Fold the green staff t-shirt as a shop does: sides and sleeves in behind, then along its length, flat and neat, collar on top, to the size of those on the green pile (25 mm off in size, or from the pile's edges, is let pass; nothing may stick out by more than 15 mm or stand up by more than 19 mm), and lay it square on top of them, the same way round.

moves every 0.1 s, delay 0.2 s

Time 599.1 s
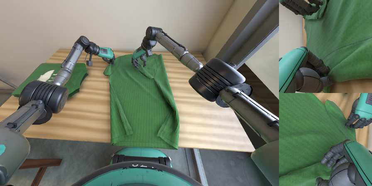C555 R501600379520597514403517518031t515524624i521570625m504570625r487570622l472573609e553549297 L448608397493590543401500484000t517460625i522447627m504454625r487453622l472451609e424565293 E503546

R518477492499508504500
R528476489498512505500
R534474487498515506500
R539475486498517507500
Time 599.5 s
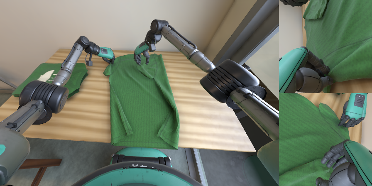C555 R508591375517598511405513528031t515524624i521570625m504570625r487570622l472573609e566552296 L448608397493590543401500484000t517460625i522447627m504454625r487453622l472451609e424565293 E503546

R540478485498517507500
R539483486498515506500
R536486487498513505500
R535489488498512504500
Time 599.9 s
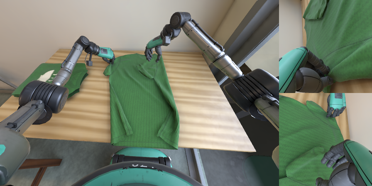C555 R523581369509599506413505549031t515524624i521570625m504570625r487570622l472573609e584555289 L448608397493590543401500484000t517460625i522447627m504454625r487453622l472451609e424565293 E503546

R534491489498512503500
R534492490498511503500
R532494491498510503500
R530495492498509503500
